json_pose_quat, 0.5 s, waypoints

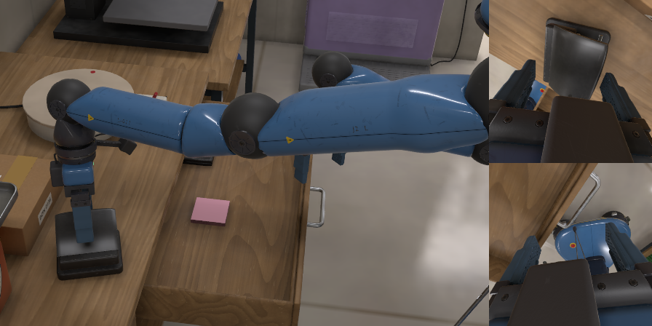R 503 90 169, 0 0 -100, 0 -100 0, 94. L 598 572 205, -19 9 -98, 88 -43 -21, 94. Camera -299 953 1072, 61 -50 -61, -61 -79 4
{"right": {"position": [0.503, 0.090, 0.169], "rotation": [0.000, 1.000, 0.000, 0.000], "gripper": 0.094}, "left": {"position": [0.598, 0.572, 0.205], "rotation": [0.089, -0.844, -0.525, 0.055], "gripper": 0.094}}

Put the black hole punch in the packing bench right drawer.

{"left": {"position": [0.588, 0.577, 0.164], "rotation": [0.062, -0.847, -0.527, 0.037]}}
